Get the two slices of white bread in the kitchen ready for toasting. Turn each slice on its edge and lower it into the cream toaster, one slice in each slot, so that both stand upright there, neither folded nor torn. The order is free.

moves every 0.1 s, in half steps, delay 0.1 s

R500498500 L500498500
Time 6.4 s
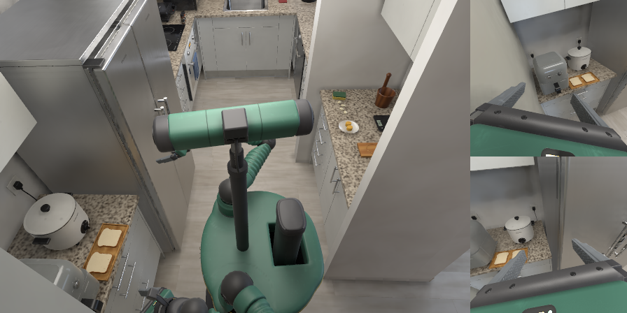C548 R398750487415550518514487598110e522750497 L404740314415550519540537584110e529731270

B499496495
B498485482
B496471465
B494459450
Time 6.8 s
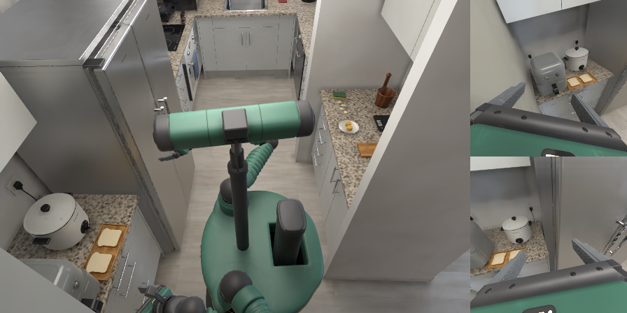C548 R404749495416550523519486597110e529751502 L401741322416549524545536582110e523730275

B492450440
B491446435
B491448436
B492455443
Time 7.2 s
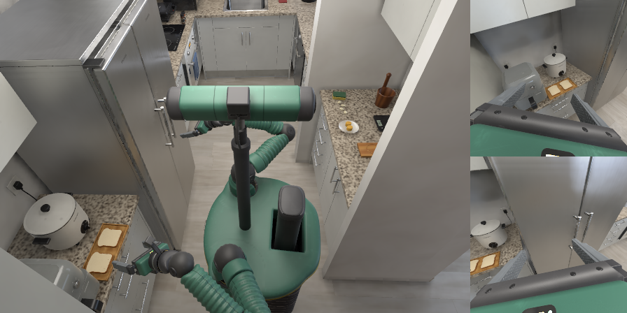C548 R427751534421550536535488593110e547752513 L395740363421550537558537573110e510729290

B494466455
B496479471
hold
hold
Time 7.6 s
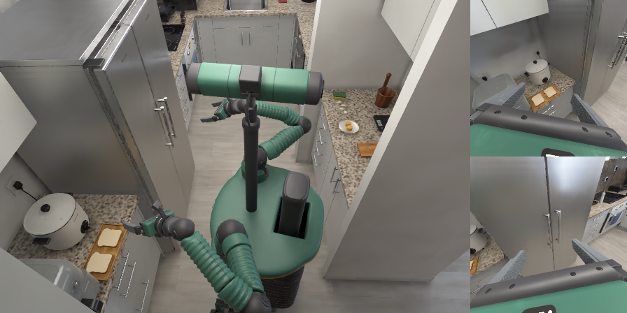C548 R449751556426550545545488588110e567750521 L397739391426550545565538566110e499731305

hold
hold
hold
hold
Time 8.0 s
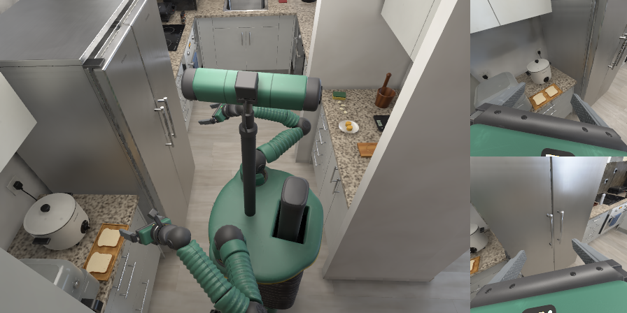C548 R446750550426550545545487588110e567750521 L394741385426549546565536567110e499732304

R504502511 L504496511 B500500500
L498500505
L488508502498502501500
L476518506494506501500
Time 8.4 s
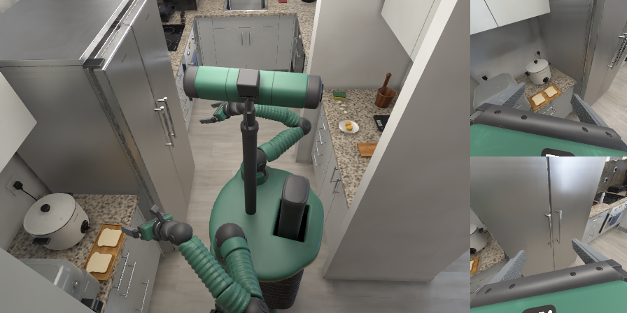C548 R447750553426550545545488588110e567750521 L395740388426550545565537566110e499731305

L468528517489510501500
L463538527485514501500
L458550537481518503500
L458562544478522505500e436456512
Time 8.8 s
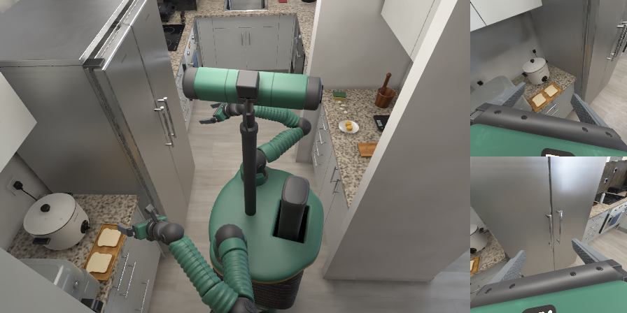C548 R447750552426550545545487588110e567750521 L387749393430553548571544555110e487725305

L461574549473526508500e429450521
L465586553468530508500e422444529
L473596556465536510500e416442539
L484604554461542512500e415440549
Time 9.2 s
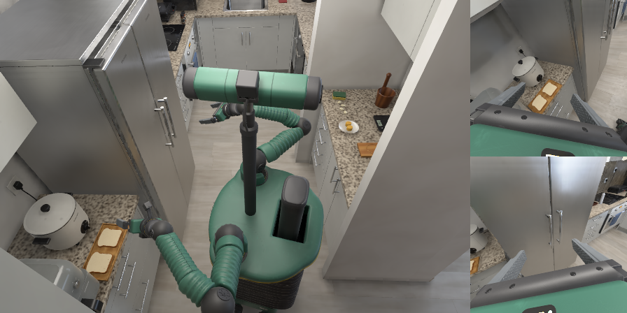C548 R447750552426550545545487588110e567750521 L380764403436559549576556532110e476717308

L496610548458548514500e419440560
L510610538456552515500e425440571
L523608526454558516500e435440581
L534602511453562514500e444440590
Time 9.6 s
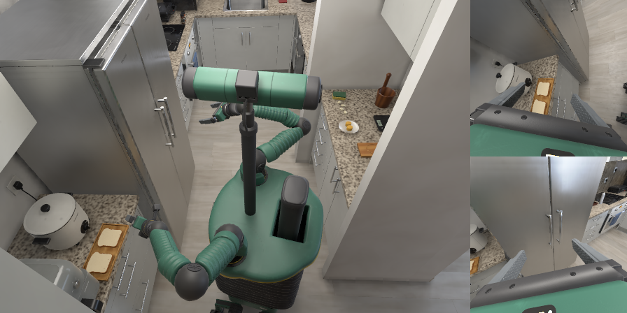C548 R446750552426550545545487588110e567750521 L381790413449569551571568479110e455702324

L543594495452564513500e458440598
L548580476451564511500
L549566457452564508500
L548548442453564505500e501446606
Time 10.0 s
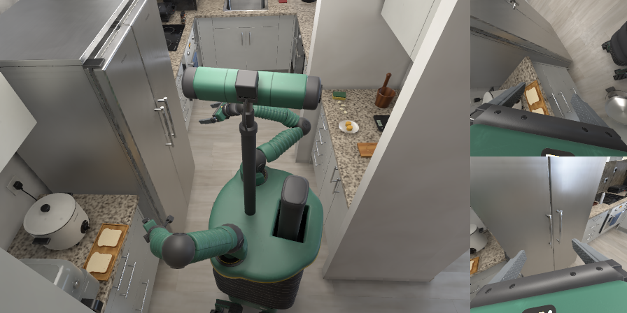C548 R446750552426550545545487588110e567750521 L389806410463580546547559435110e449694338

L547530431455560504500e515452601
L545514420457556501500e526458593
L539498417459550500500
L535486415461544499500
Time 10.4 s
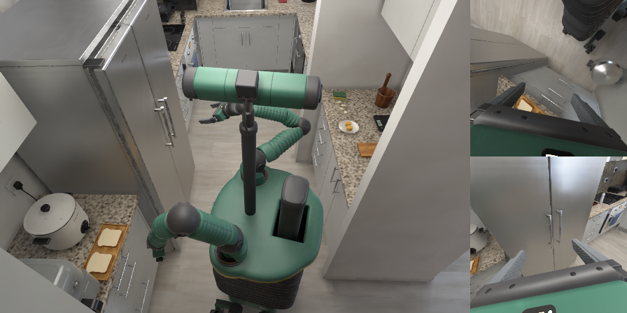C548 R446750552426550545545487588110e567750521 L397812396477592532510535407110e452685357

L530478417464538497500
L527472424469532497500e539482550
L522470433473526497500e537486543
L519470444477522496500
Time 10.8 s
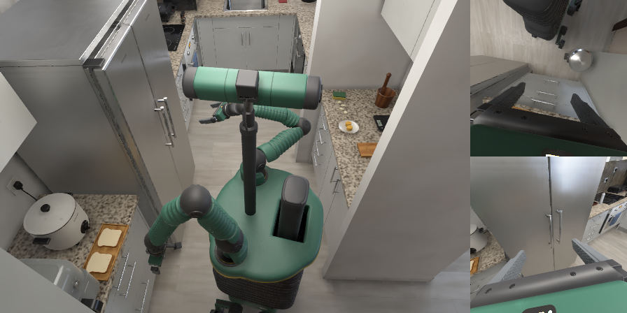C548 R446750552426550545545487588110e567750521 L404807378484598513482510402110e463679371

L515474453482516496500
L510480465487510498500
L506488478492506498500
L503494489
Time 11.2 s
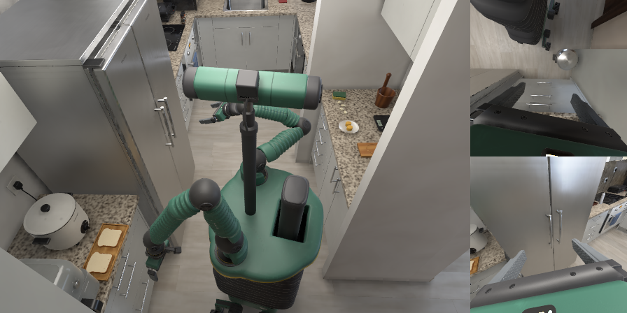C548 R447750552426550545545487588110e567750521 L406803371486599505473501404110e467678373

hold
L501498497500500500500
hold
hold
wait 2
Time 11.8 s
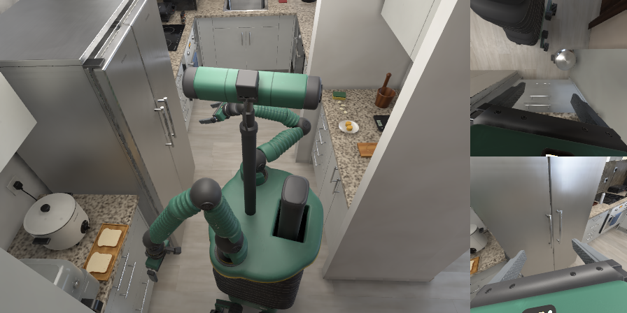C548 R447750552426550545545487588110e567750521 L406803370487599504473500404110e468678373

L501498497
hold
L502498495
hold
L501498497
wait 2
R496498497
R486500496500496500500
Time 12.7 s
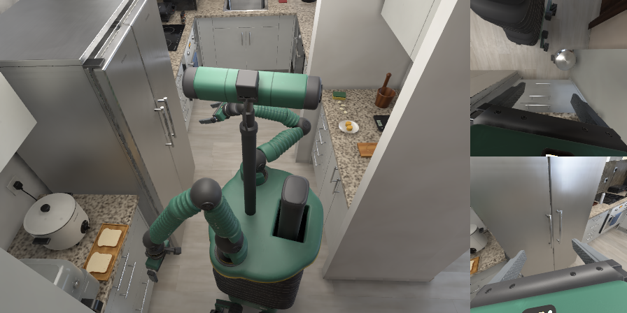C548 R446750552426550545545487588110e567750521 L406802370487599504473500404110e468678373

R474502494502492499500
R460506490502490499500
R445510487502488499500
R430516481502484499500e459484538
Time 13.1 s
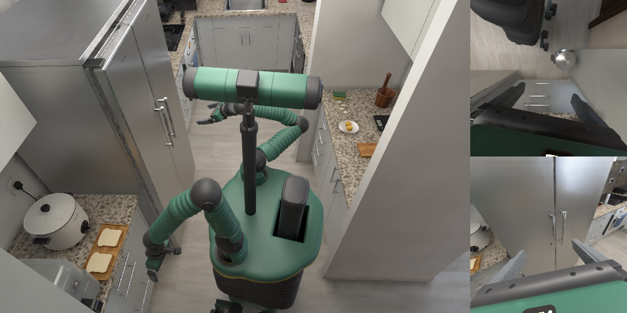C548 R440752551424550541540487591110e562749527 L406802370487599504473500404110e468678373

R419520474503480501500e451484540
R409526463504476500500e441488546
R400532455506472499500e428484548
R393538442506470499500e417482548
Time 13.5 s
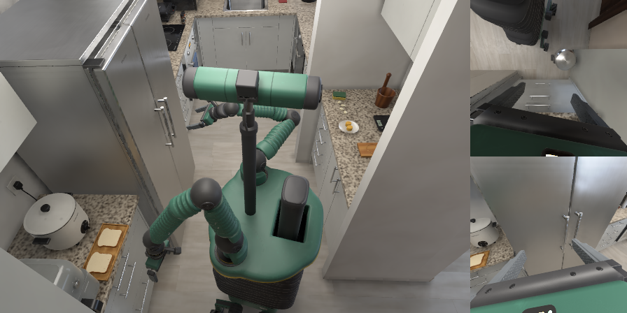C548 R422757546419550530526484595110e549745536 L406802370487599504473500404110e468678374

R387546427508468498500e405480548
R386554412510464497500e392474541
R387564398514460497500e384474534
R394572382516456496500e377478526
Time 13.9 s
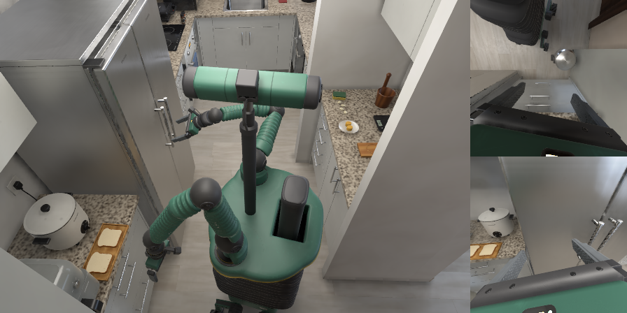C548 R398768531415551513502478598110e528740545 L406803370487599504473500404110e468678374

R405578368519452497500e371476514
R418584355520448496500e366472501
R433590345523446496500e363470488
R451594340526442497500e362468473
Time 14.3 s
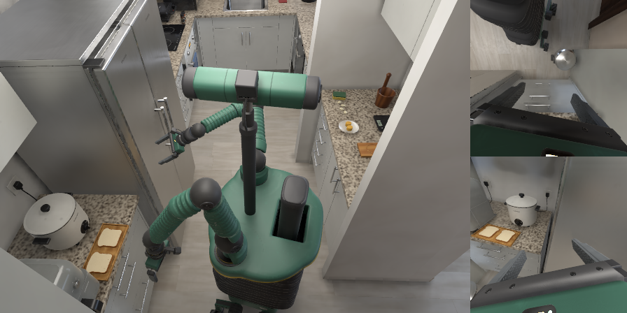C548 R378786504416554490468466588110e500735546 L406802370487599504473500404110e468678374

R471600338529438495500e363468459
R491600343532434496500e369466444
R510600353532432496500e375466430
R527598366534432495500e384464418
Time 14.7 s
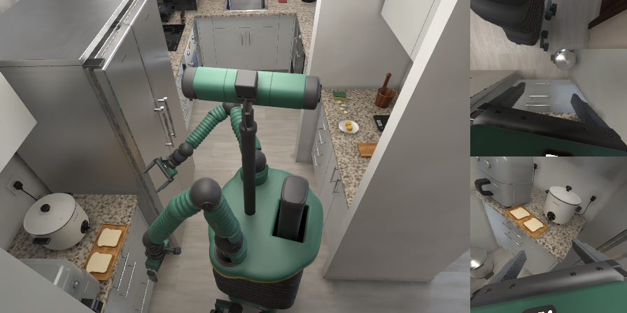C548 R372807472427560467434451557110e472729536 L406803370487599504473500404110e468678374

R541594384537430496500e393464406
R550588404537430496500e407462398
R554580425538432495500
R555570447540434494500
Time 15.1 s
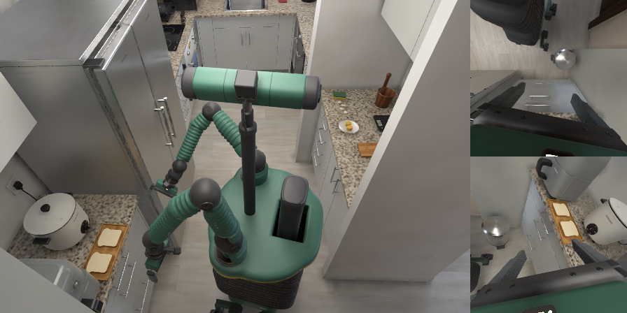C548 R378825451447571454417445511110e457724523 L406803370487599504473500404110e468677374

R550556466541436496500
R541544484541440496500
R534530500542444497500e473470396
R525516512540448498500e484472404
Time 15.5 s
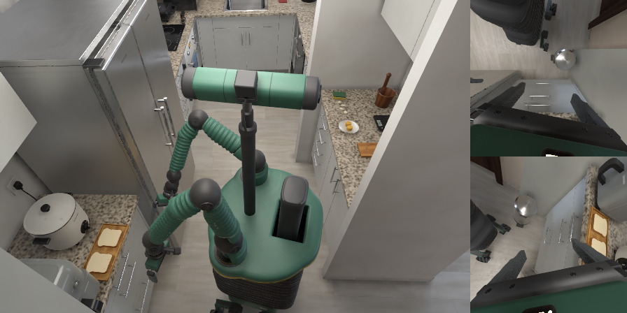C548 R388838443471585457423452458110e445716500 L406803370487599504473500404110e468677374

R515506519540452498500e491474405
R505494522538456499500e498474410
R497484524538462502500e505478417
R490476524536468503500
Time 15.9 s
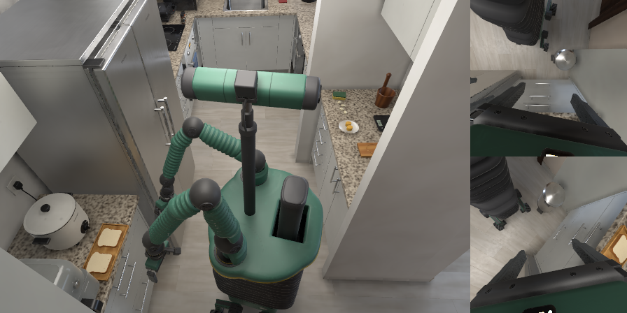C548 R391840447484596478447473420110e443709478 L406803370487599504473500404110e468677374

R489472522531472503500
R486470521527476503500
R487470518523480504500
R487472514520484503500
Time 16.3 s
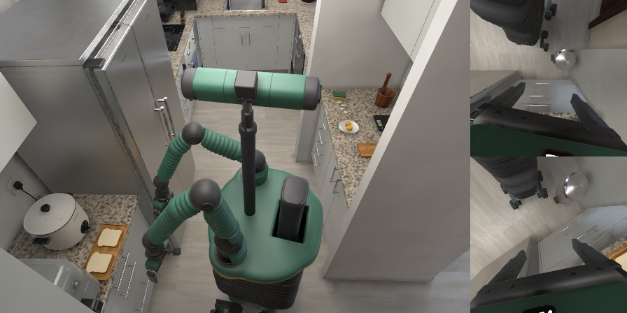C548 R388835451485599496465491407110e446706467 L406803369487599504473500404110e468678374

R490476510515490503500
R495482507510494501500
R497488504505496502500
hold
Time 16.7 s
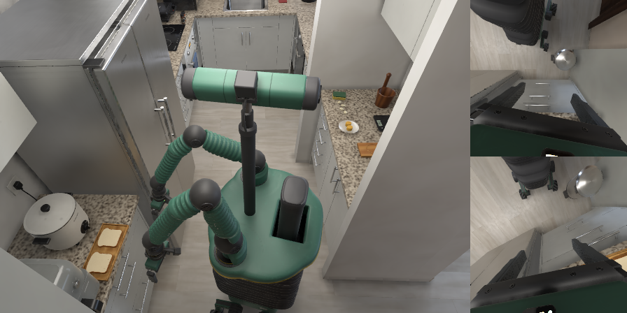C548 R386831453484599504472499404110e447705463 L406803369487599504473500404110e468678374

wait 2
R504498503
hold
R505496504
hold
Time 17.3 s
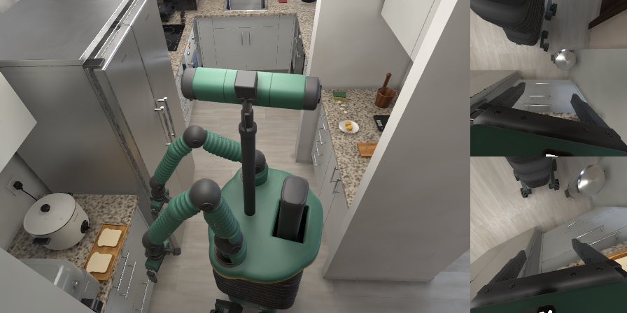C548 R385830453483598505473500404110e448705463 L406803369487599504473500404110e468678374

R505496502
hold
R503496501
hold
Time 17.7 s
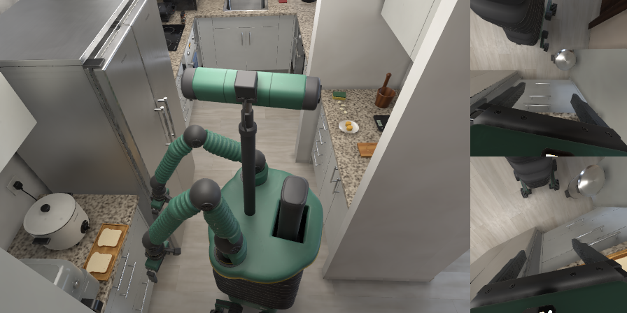C548 R386830454483598505473500404110e448704463 L406803369487599504473500404110e468678374

B502501500
B508502500
R501498502 B519505500
B531508501
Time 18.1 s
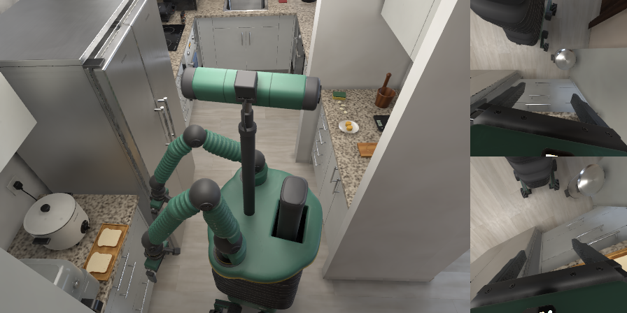C548 R383829454483598505473500404110e444704463 L403802370486599504473500404110e464678374

B541511501
B549513501
B555515500
B560516501
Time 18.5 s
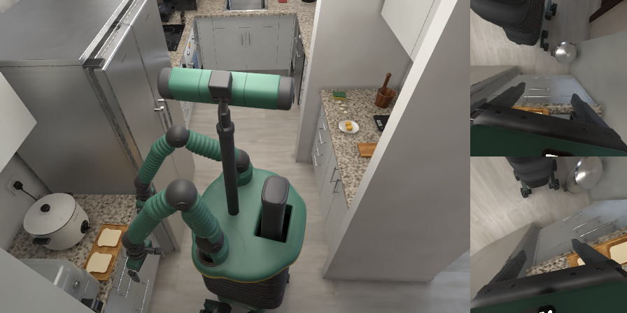C548 R361830454483598504473500404110e423704463 L381803370487599504473500404110e443678374

B563516501
B563516501
B560516501
B556515501
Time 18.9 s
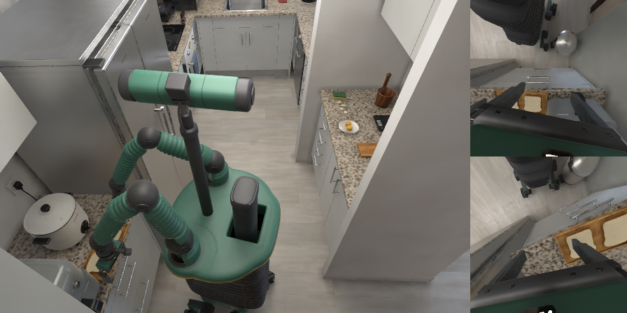C548 R332830454484599504473500404110e394704463 L352803370487599504473501404110e415678374

B550513500
B542511500
B533509501
B522506501
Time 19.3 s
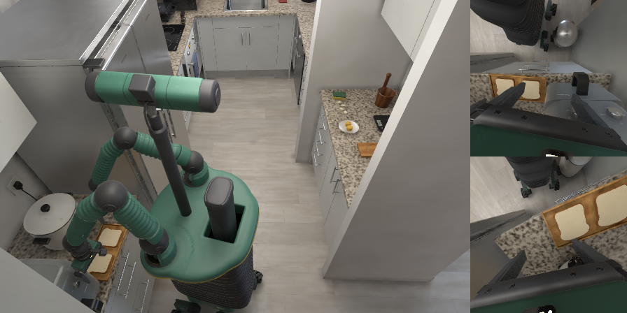C548 R312830454484599504473500404110e375704464 L332803370487599504473501404110e396677375

B510503500
hold
L505494502499502503500
hold
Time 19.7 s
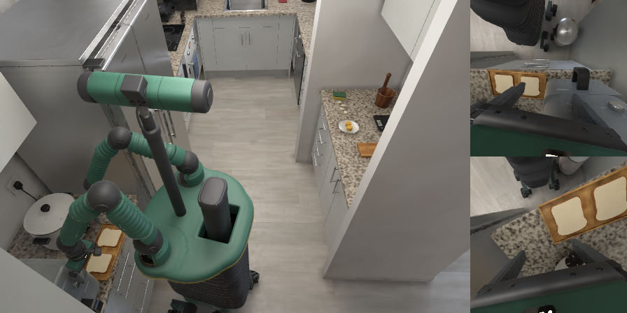C548 R310830454483598504473500404110e372704464 L331803370487599504474500404110e393677375

hold
hold
hold
hold
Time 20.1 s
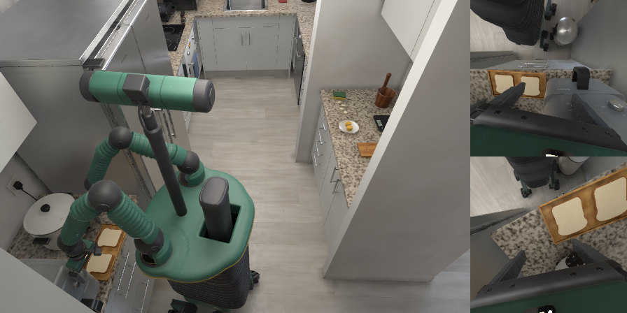C548 R310830454483599504473500404110e372704464 L330803370487599504473500404110e393678375

hold
hold
hold
hold
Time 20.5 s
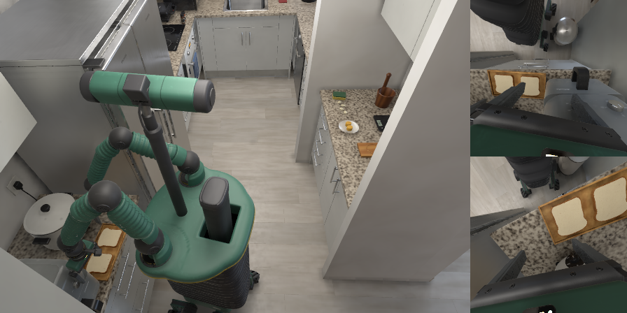C548 R310830454483598504473500404110e372704463 L331803370487599504473500404110e393678374

Re495502521
Re492506539
Re489508547
Re489510547
